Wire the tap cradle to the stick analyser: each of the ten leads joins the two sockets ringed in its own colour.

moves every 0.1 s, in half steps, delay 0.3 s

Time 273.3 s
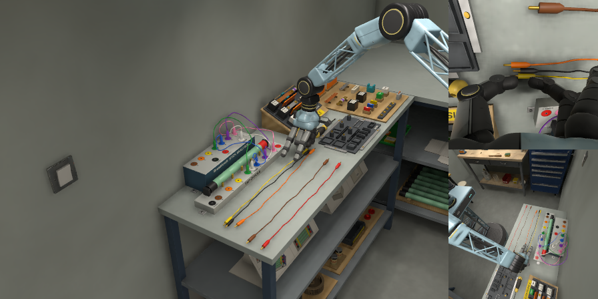C532 R565772679493599492438489422017t500478658i530625657m500519660r470623658e632625625

R472502477
R474502480t500501500m500501501
R483500486
hold
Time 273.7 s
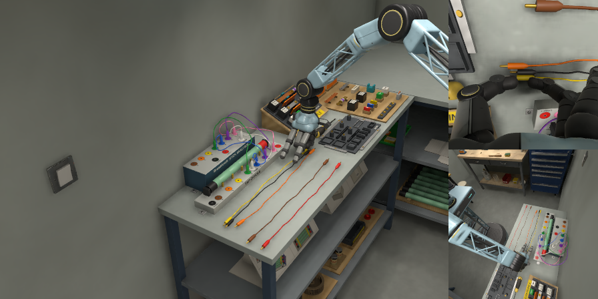C532 R563773678493599492438489422016t500478658i530625657m500518659r470623658e631626625

R500492500
R504482502m500501501
R504468502
R504462500
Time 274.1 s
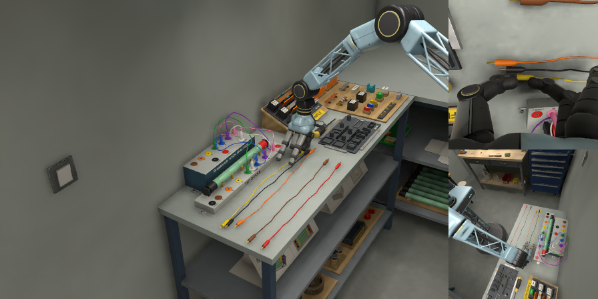C532 R560773675493599492438490422016t500479658i530625657m500519660r470623658e628625623

R502470500
R500484500
hold
hold
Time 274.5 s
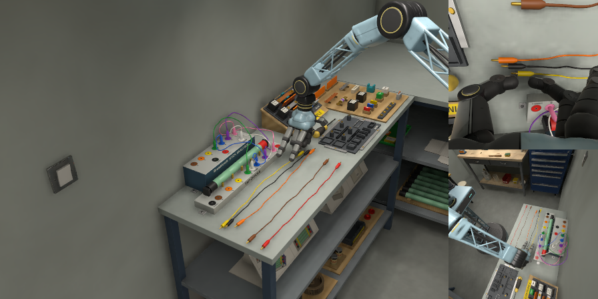C532 R560767675493599492438490422017t500479658i530625657m500519660r470623658e630622622

hold
R498494500498510500500t500499500m500501500
R498488498498522498500
R500486498498536498500
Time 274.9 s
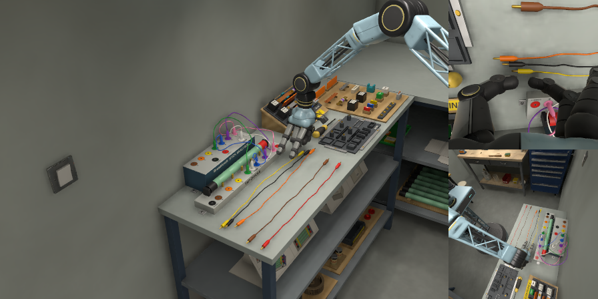C532 R561765675493599492438490422017t500479658i530625657m500519660r470623658e630621622

R500488498496546496500
R500490500496552496500
R498490500496554496500
R498490498498554496500
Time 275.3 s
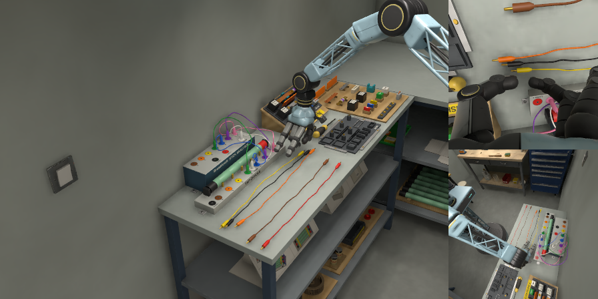C532 R560764675493599492428489432018t500478658i530625657m500520661r470623658e629619620

R500490500498554496500
R500492500496554496500
R500490500496554496500r500502498
R500490500498554496500r500502498
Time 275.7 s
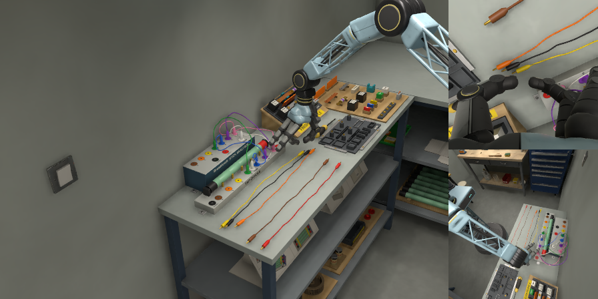C532 R560762675493599492407491464018t500478658i530625657m500520661r470623658e625617617

R498492498498554496500
R494494495498554496500
R496498496498554496500r500502498
R497504494500554496500
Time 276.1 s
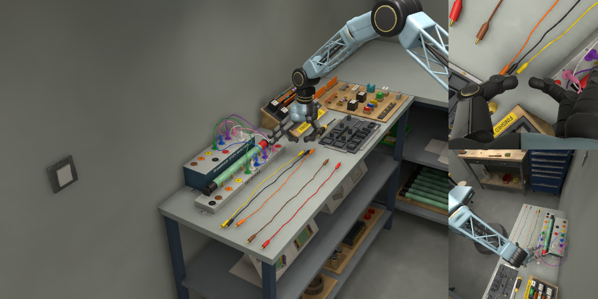C532 R560760675494600493400494501018t500478658i530625657m500520661r470624658e621615613

R496506496500552496500
R496508496500552498500r500502498
R498508498500554498500
R498508498502554496500e465504469
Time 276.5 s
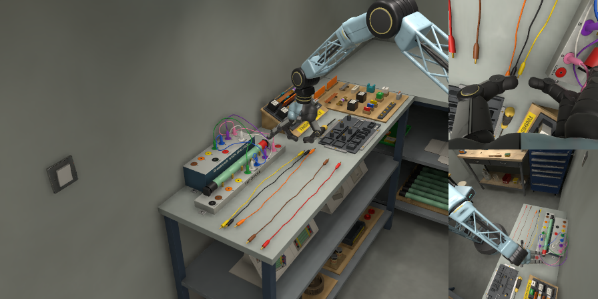C532 R559760674494600494408497539018t500478658i530625657m500520661r470624658e616615608

R496508496504550496500
R496506496508542497500
R498504498508532497500
R496504496508518499500
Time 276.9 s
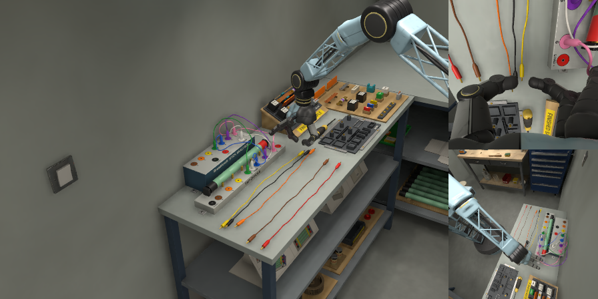C532 R559761674495600497430499571018t500478658i530625657m500520661r470623659e611615604

R497508494506508499500
hold
hold
R498500500
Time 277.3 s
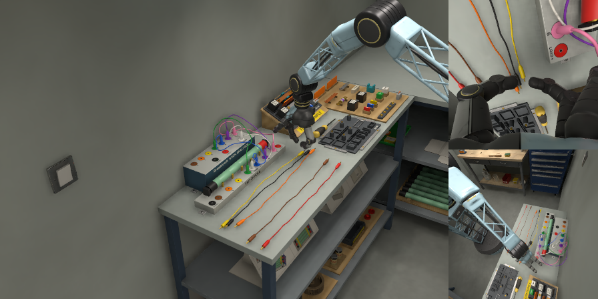C532 R558763673496600503448496586018t500478658i530625657m500520661r470623659e605615598

hold
hold
hold
R502514500
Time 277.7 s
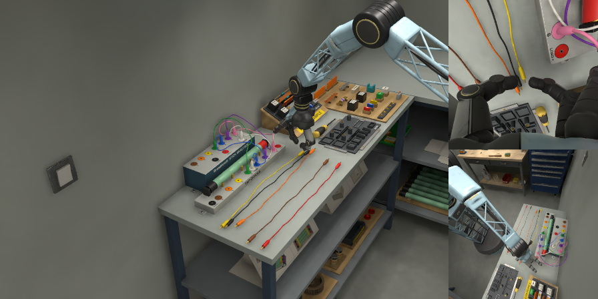C532 R558763673497600504449495586018t500478658i530625657m500520661r470623659e604615597

R504528502
R504542502
R502544502
R502538498
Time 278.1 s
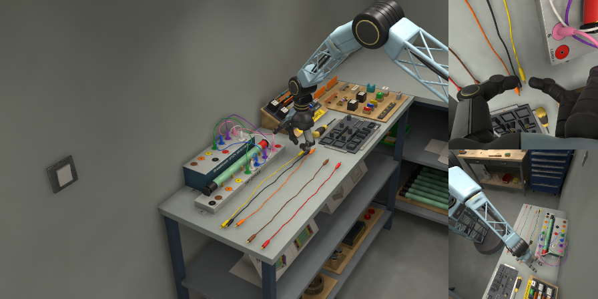C532 R558765672497600504449495586018t500478658i530625657m500520661r470623659e604616597

R500528500
R500518500
R500510500
hold
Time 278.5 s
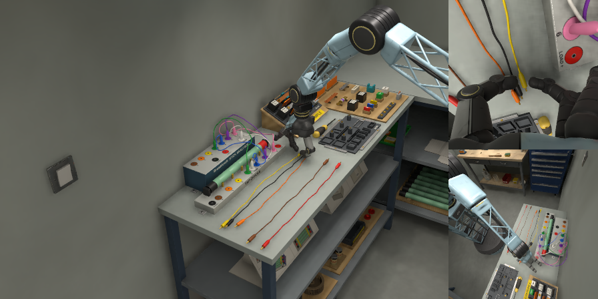C532 R558773673497600504449495586018t500478658i530625657m500520661r470623659e602621599

hold
hold
R500498500t500503501m500496500r500502498
R500496500t500504501m500494500
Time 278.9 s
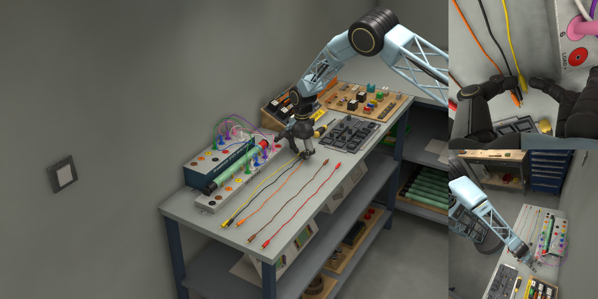C532 R558775673497600504449495586018t500478657i530625657m500520661r470623659e602623600

R500496500t500504500
Rt500504500m500494500
Rt500504500m500494500
Rm500494500
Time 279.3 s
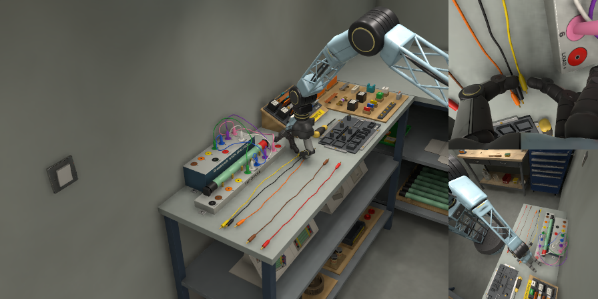C532 R558774673497600504449495586011t500481658i530625657m500516661r470622659e602623600

Rt500503498i500499501m500494496r500502498
R500498500t500510494i500494505m500483489r500499501
R500492500t500517489i500493506m500474481r500495504
R500480500t500519487i500492506m500471478r500492506
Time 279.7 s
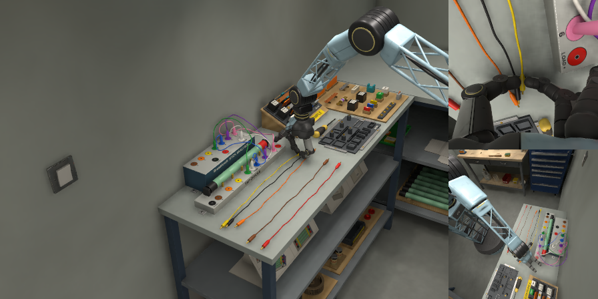C532 R558774673497600504449495586004t500484659i530625657m500511661r470622659e602622600

R502464500i500492506m500471479r500491507
R502454500t500520486i500492506r500492506
R500466500i500492505r500492505
Ri500492505r500495503
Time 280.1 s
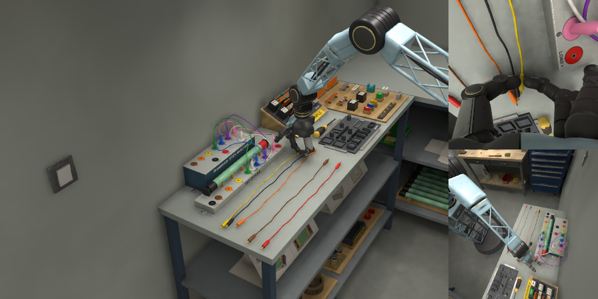C532 R558772673497600504449495586003t500483659i530617663m500510660r470615665e603621600

Ri500492505r500496503
R500500500i500492505r500494503
Ri500492505r500496502
R500482498504504504500i500493504r500501499
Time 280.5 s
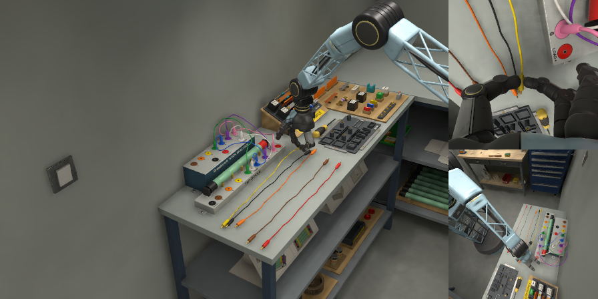C532 R558766673497600504449495586003t500483660i530607670m500510660r470607670e604617598

R498458498505510511500
R495426491508522521500
R489408487509532531500
R480404478507538539500
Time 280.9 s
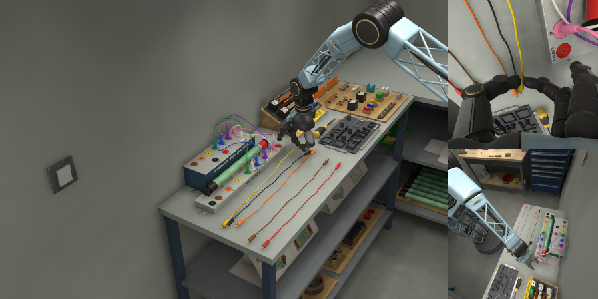C532 R558764673495600506451493587003t500483660i530598675m500510660r470600675e604616597

R472406471502538540500
R461414464500538542500
R450424457500538542500
R451442459499532538500
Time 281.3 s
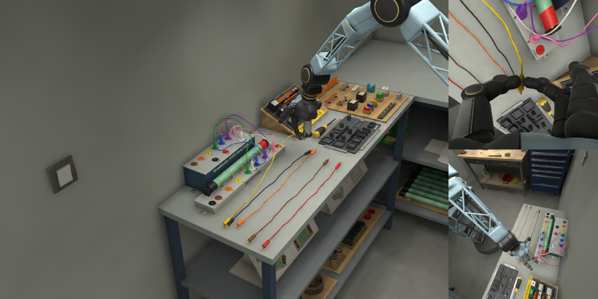C532 R555746670476596514475479595003t500483660i530597676m500510660r470602674e615599592

R461460466499524530500e557476515
R466474475498518522500e550488523
R466480473498516520500e557496537
R468480473500516520500e567506554
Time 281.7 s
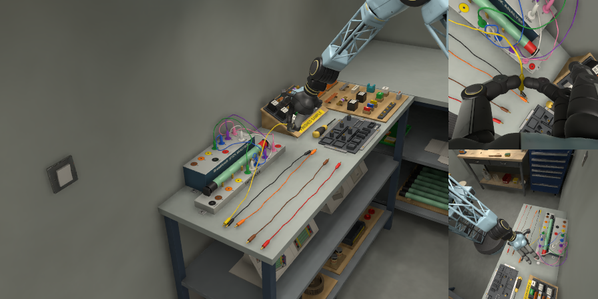C532 R545732662456587523505476597003t500483660i530597676m500510660r470602674e630587590

R470484473500516520500e571516563
R468486473500514520500e566524566
R464488473502514520500e553530561
R464486473502514520500e537530552
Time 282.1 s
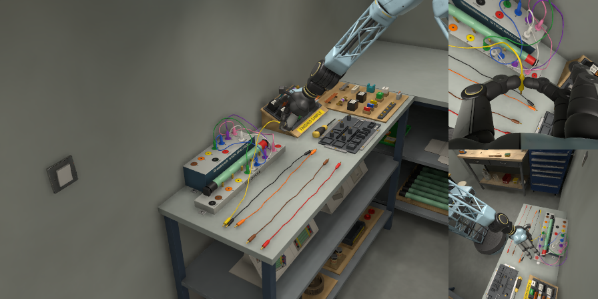C532 R538727657447580529520478596003t500483660i530597676m500510660r470603674e640585596

R453490462502520526500e518538548
R434492450505528535500e484546539
R423502439509532539500e445554525
R419510436510534539500e420564521
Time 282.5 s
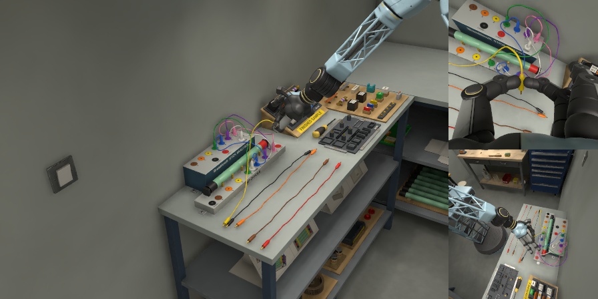C532 R531724651441572536533481592003t500483660i530597676m500510660r470603674e649590607

R423518437512532539500e406582522
R429530441515532535500e392598516
R435542446517532534500
R438550448519532532500
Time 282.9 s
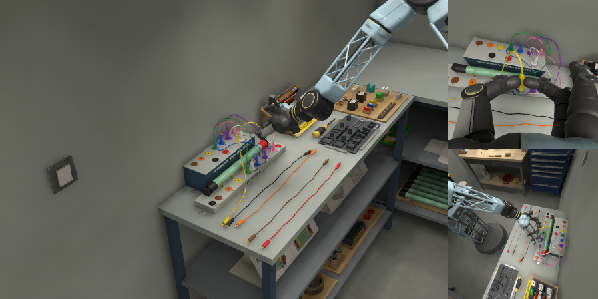C532 R516724640435554554557488581003t500483660i530597676m500510660r470603674e641599612

R444560453521532530500
R451568459524532526500
R461574466524532522500
R468578473524530520500
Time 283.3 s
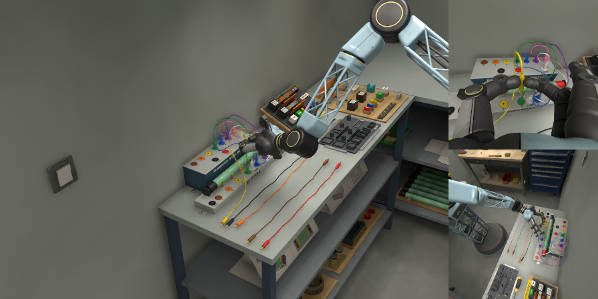C532 R504731630440533573576495565003t500483660i530597676m500510660r470603674e619620614

R476576480524528518500
R483570484521524514500
R493556489515516509500
R498540496
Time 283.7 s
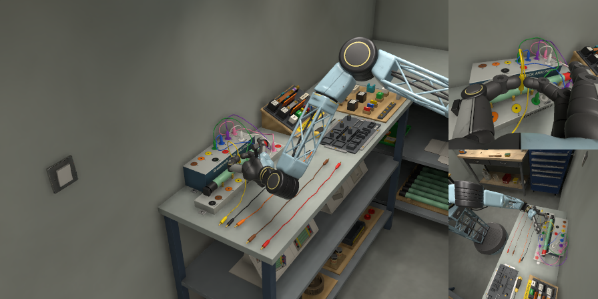C532 R496745625454512588588499547003t500483660i530597676m500510660r470603674e596646606

R500522500
R500510500
hold
hold
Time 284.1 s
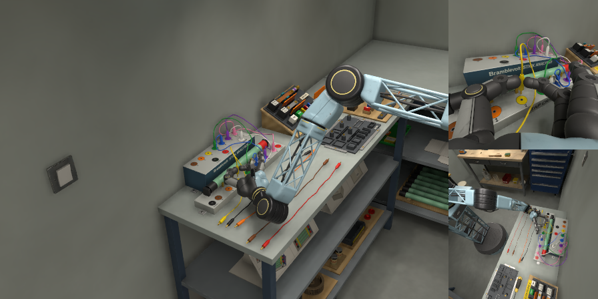C532 R495755623462501593593501538003t500483660i530597676m500510660r470603674e585665598

hold
hold
hold
hold
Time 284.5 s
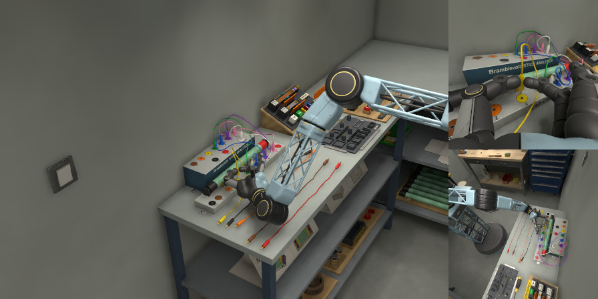C532 R495756623462502592593501538003t500483660i530597676m500510660r470603674e585666598

hold
hold
hold
R504504502
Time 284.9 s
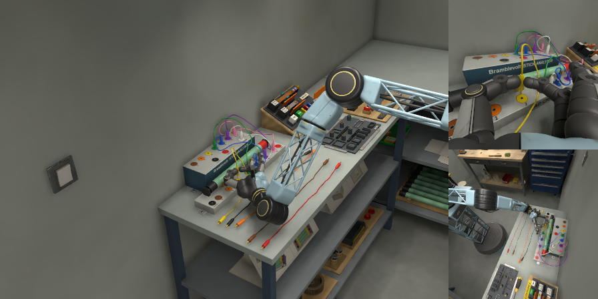C532 R495756623462502592592501538003t500483660i530597676m500510660r470603674e585666598

R504510504
R504514502
R502514500
R500512500
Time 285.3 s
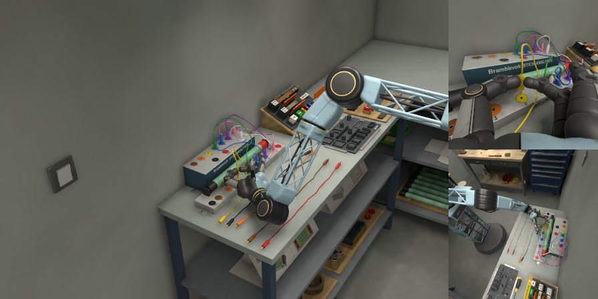C532 R495756624462502592592500538003t500483660i530597676m500510660r470603674e585666598

R500510500
R500508500
R500506498
R500504500
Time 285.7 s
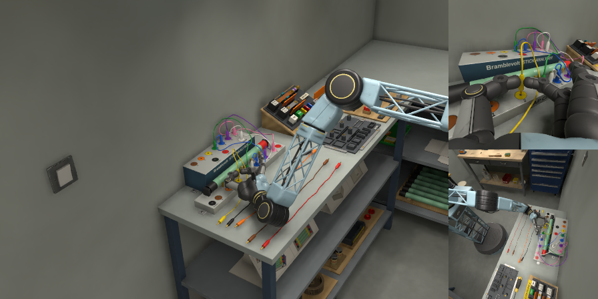C532 R495759624462502593593501538003t500483660i530597676m500510660r470603674e585668598

hold
hold
R500506500
R500512500
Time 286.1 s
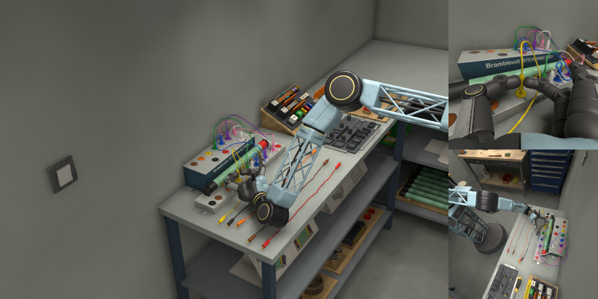C532 R495760624462502593593501538003t500483660i530597676m500510660r470603674e584669598

R500522500
R500528500
R500526500
R500522500
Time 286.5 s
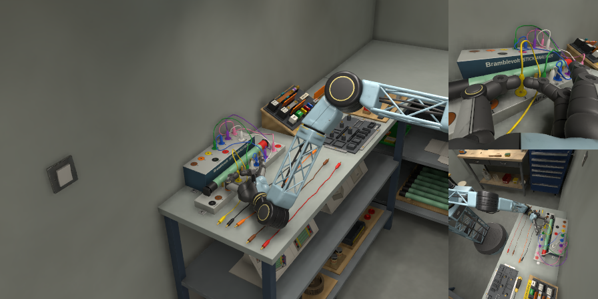C532 R495761624462502593593501538003t500483660i530597676m500510660r470603674e584670598

hold
R502506502t500520487m500479487
hold
hold
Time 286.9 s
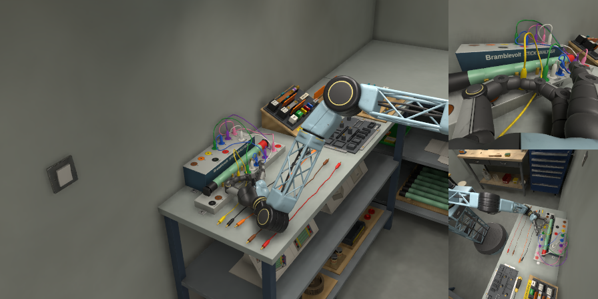C532 R495765623462502592592501538000t500485658i530597676m500502655r470603674e584673597

Rm500478486
Rm500478485
hold
Rt500520486
Rr500506496
R504502504t500514490i500507496m500487491
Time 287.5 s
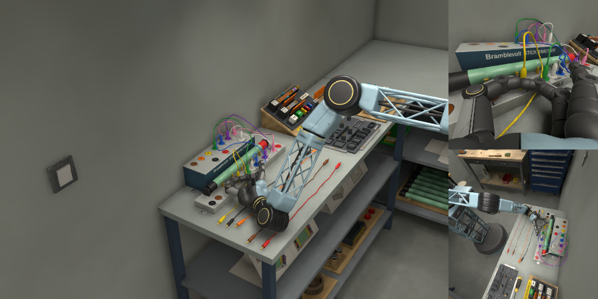C532 R495765623462503592592501538000t500485659i530597676m500502656r470603674e584673597

Rt500502496i500516491m500504500r500513491
Rt500494499i500523485m500516504r500520485
Rt500493499i500519486m500517504
Rt500494501i500513489m500514505r500511491
R500500502502498500500t500496500m500506502r500507493
R500494504494498495500t500499500r500505496
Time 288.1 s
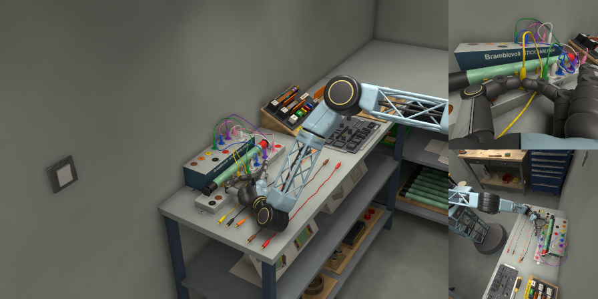C532 R495765624462503593593501538004t500483658i530615665m500510657r470615665e584673597

R499488506487496493500i500501499
R499484506483496492500r500504496
R499484506481496490500
R497486506479496490500r500501499
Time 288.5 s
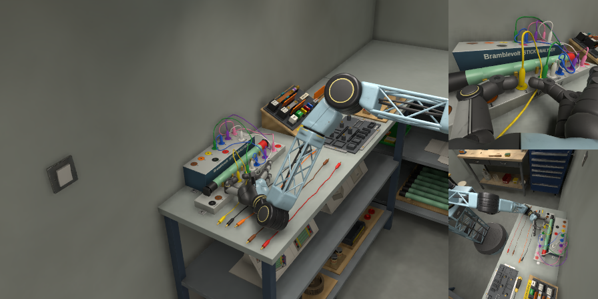C532 R495765624462507592592500538018t500478658i530625657m500520660r470622659e585672598

R497484508479496490500
R497486508477496490500
R497486508479496492500
R500490504486498495500
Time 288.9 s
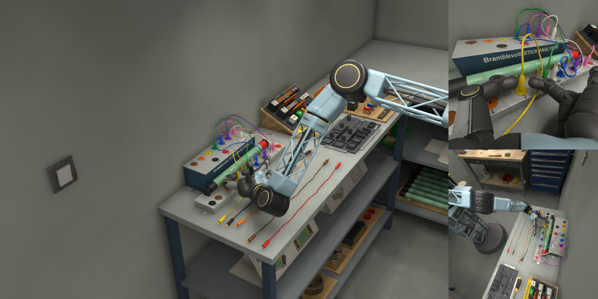C532 R495762625460522589591500541018t500478658i530624657m500520660r470625657e589663603

R500496502494498497500
hold
R500500500
hold
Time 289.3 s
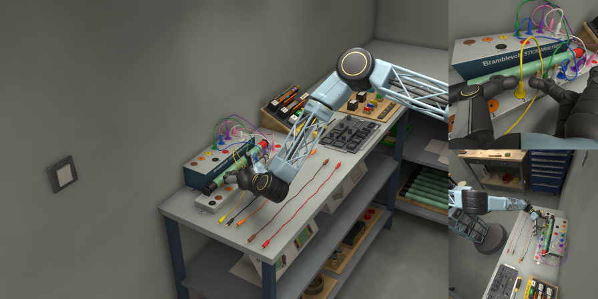C532 R494760626460534585591500543018t500478658i530625657m500520660r470625657e594656608

hold
hold
Rt500503500m500496500
R498500500t500505500m500495500
Rm500495500
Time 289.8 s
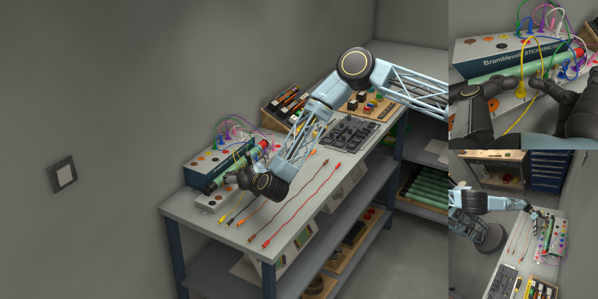C532 R494760626459534585590500543018t500478658i530625657m500520660r470625657e595655608

Rt500504500m500495500
R500502500496500498500t500498500m500495500
R500504502492500495500m500495500
R500510504t500502498i500499501m500495497r500499501e507504509
R500516502t500511495i500495504m500486491r500494505e501516506
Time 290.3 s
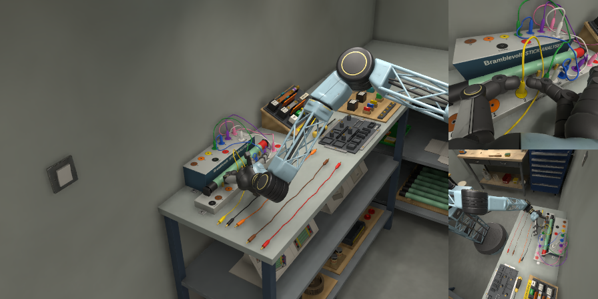C532 R494760626459534585590500543008t500482658i530625657m500514660r470625657e595655608

R500520500t500517490i500493506m500478484r500493506
R500524500t500518490i500492506m500475483r500492506
R502526502i500492506m500474483r500492506
R500522502i500492506r500492506
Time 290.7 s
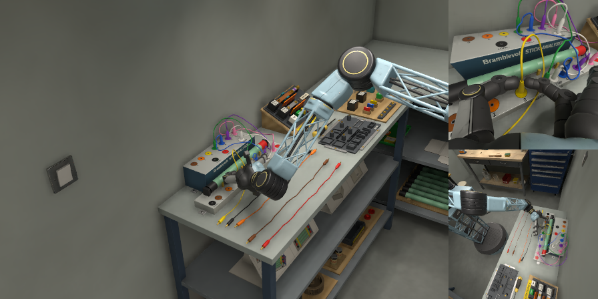C532 R494761626460538584590500543005t500482657i530623658m500511659r470623658e596656609

Ri500492505m500474482r500492505
Ri500492505r500492505
Ri500492505r500492505
Ri500492505r500492505
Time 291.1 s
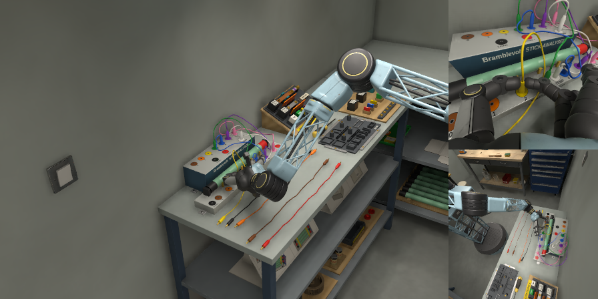C532 R494762626460538584590501543003t500484656i530613666m500511659r470613666e595657609

Ri500492504r500492505
Ri500491504r500493503
hold
hold
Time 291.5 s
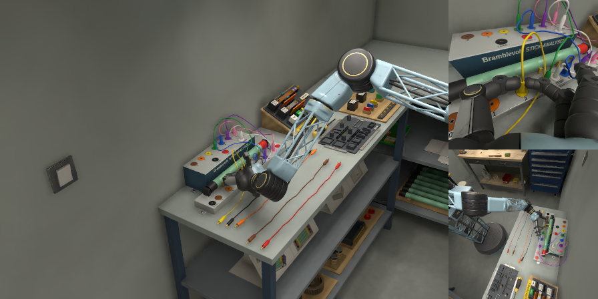C532 R493762626460538584590501543003t500484656i530603672m500511658r470603672e595657609

R502508500i500498501r500498501
R502498500
R502496500
hold
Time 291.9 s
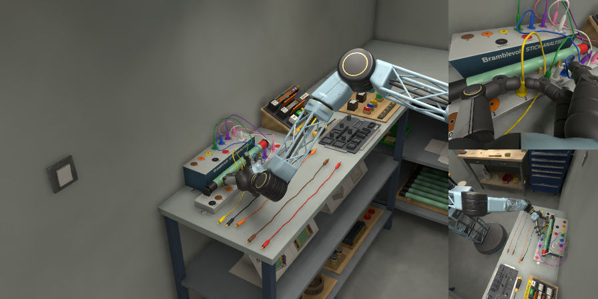C532 R494762626460538583590501543003t500484656i530596675m500511658r470596675e595657609

hold
Rt500515492i500503499m500476485r500503499
Rt500507497i500513494m500489493r500514492
Rt500498500i500522487m500503499r500524485
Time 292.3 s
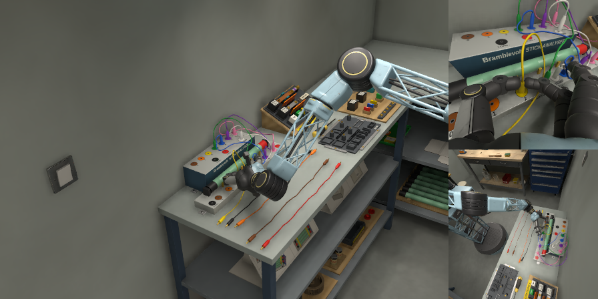C532 R494762626460538583590500543003t500484656i530595676m500511659r470595676e596656609

R500500502t500494501i500521486m500509501r500521486
Rt500494501i500516489m500509501r500514490
Rt500495501i500510492m500507501r500509493
Rt500498501m500503501
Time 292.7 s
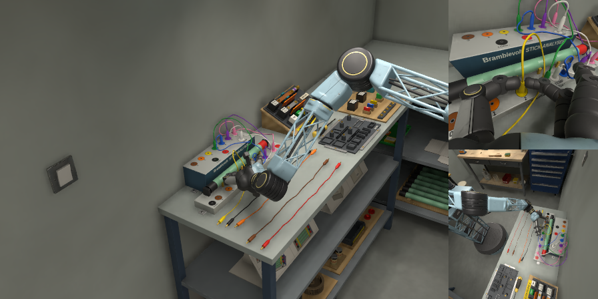C532 R494762626460538584590500543005t500483657i530607670m500512659r470608669e595656609

Rm500500501
Rm500499500
hold
hold
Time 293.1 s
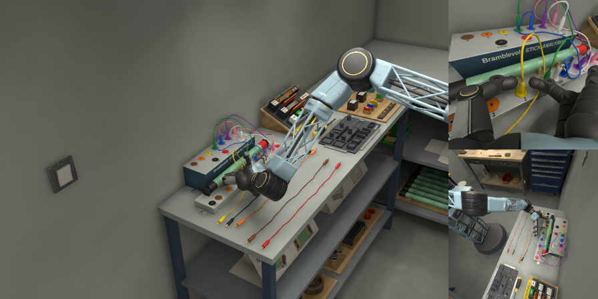C532 R494762626460538584590500543019t500478658i530623658m500520660r470624658e595656609

R502500498
R505498492
R510496483
R515490469
R520480458
R517462467500502502500
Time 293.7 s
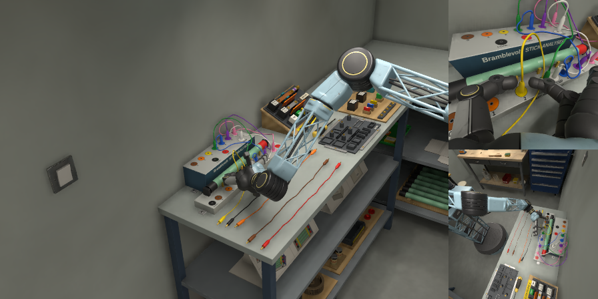C532 R494762626460538584590500543019t500477658i530624657m500520660r470625657e596656609

R511442495
R507426529504504504500
R511418557506506505500e535450517
R513422576508508505500
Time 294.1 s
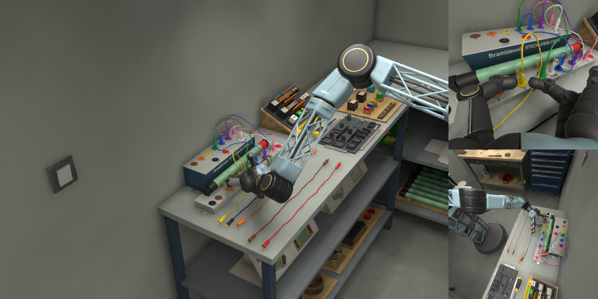C532 R497758619460538584590500543019t500477658i530624657m500520660r470625657e595652608

R514428590508508503500
R513442598510506503500
R513456604510506503500
R512476610510506503500
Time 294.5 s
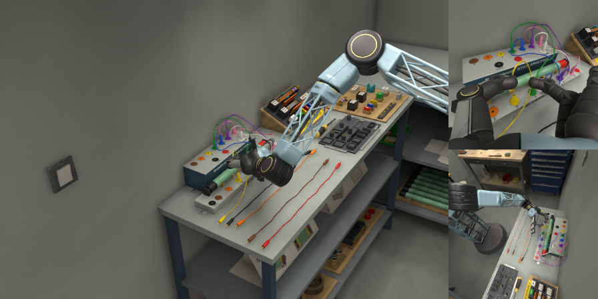C532 R499742629462534586592502540019t500477658i530624657m500520660r470625657e602642611

R508496613510506503500e522518526
R503516599510504501500e512536525
R499534574508502501500e500544518
R496536544
